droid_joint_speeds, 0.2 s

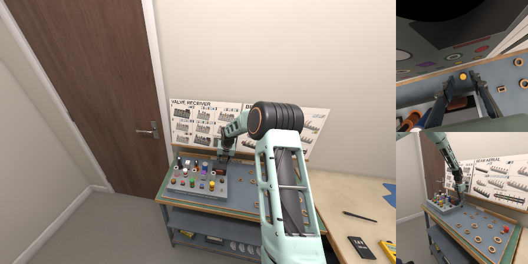R joints -5 45 7 88 -14 34 21, 644 100 77, 24 0 -97, 0 -100 0, 44. Torso joints 378. Base. Camera 7 151 714, 82 15 -55, 18 -98 0

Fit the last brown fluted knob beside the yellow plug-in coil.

[-0.02, 0.12, -0.04, 0.01, -0.02, -0.14, 0.03, 0.68, 0.000, 0.000, 0.000, 0.00]
